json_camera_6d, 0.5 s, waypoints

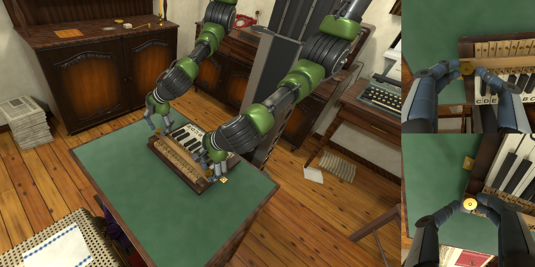R -164 -20 815, -12 74 67, 93 31 -18, 30, tips 0 -24 146, 12 23 147, -12 23 147. L 28 124 688, -12 74 67, -58 -59 55, 29, tips 0 24 146, 12 -23 147, -12 -22 147. Base. Camera 1397, 11 -74 -66
{"right": {"position": [-0.164, -0.020, 0.815], "rotation": [0.345, -0.600, 0.722, 0.931, 0.315, -0.183], "gripper": 0.030, "thumb": [0.000, -0.024, 0.146], "index": [0.012, 0.023, 0.147], "middle": [-0.012, 0.023, 0.147]}, "left": {"position": [0.028, 0.124, 0.688], "rotation": [-0.804, 0.322, -0.500, -0.583, -0.594, 0.554], "gripper": 0.029, "thumb": [0.000, 0.024, 0.146], "index": [0.012, -0.023, 0.147], "middle": [-0.012, -0.022, 0.147]}, "base": [0.000, 0.000, 0.000]}

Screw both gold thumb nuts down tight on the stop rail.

{"right": {"position": [-0.164, -0.017, 0.813], "rotation": [-0.647, -0.559, 0.518, 0.754, -0.372, 0.540], "gripper": 0.030, "thumb": [0.000, -0.024, 0.145], "index": [0.012, 0.024, 0.146], "middle": [-0.012, 0.022, 0.147]}, "left": {"position": [0.027, 0.127, 0.686], "rotation": [0.117, 0.667, -0.735, -0.986, -0.008, -0.165], "gripper": 0.029, "thumb": [0.000, 0.024, 0.146], "index": [0.012, -0.023, 0.147], "middle": [-0.012, -0.023, 0.147]}, "base": [0.000, 0.000, 0.000]}
